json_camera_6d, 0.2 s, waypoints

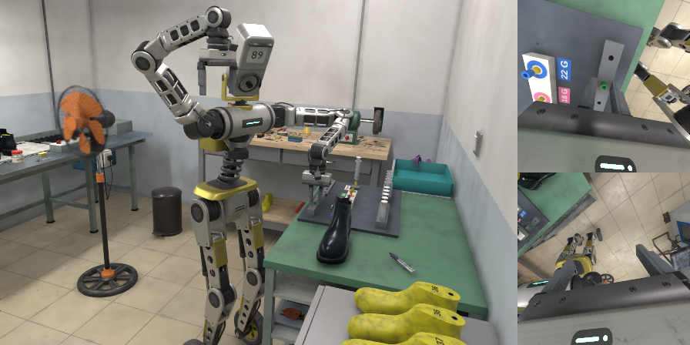R -125 -251 1216, -3 96 28, -67 19 -72, 110. L 231 117 1625, -3 96 28, -94 -13 33, 24. Base. Camera 624, 4 -96 -28
{"right": {"position": [-0.125, -0.251, 1.216], "rotation": [0.744, 0.214, -0.633, -0.667, 0.189, -0.721], "gripper": 0.110}, "left": {"position": [0.231, 0.117, 1.625], "rotation": [-0.350, 0.255, -0.902, -0.936, -0.129, 0.327], "gripper": 0.024}, "base": [0.000, 0.000, 0.000]}

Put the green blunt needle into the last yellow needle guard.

{"right": {"position": [-0.125, -0.251, 1.216], "rotation": [0.744, 0.214, -0.633, -0.667, 0.189, -0.721], "gripper": 0.110}, "left": {"position": [0.230, 0.117, 1.625], "rotation": [-0.351, 0.254, -0.901, -0.936, -0.129, 0.328], "gripper": 0.024}, "base": [0.000, 0.000, 0.000]}
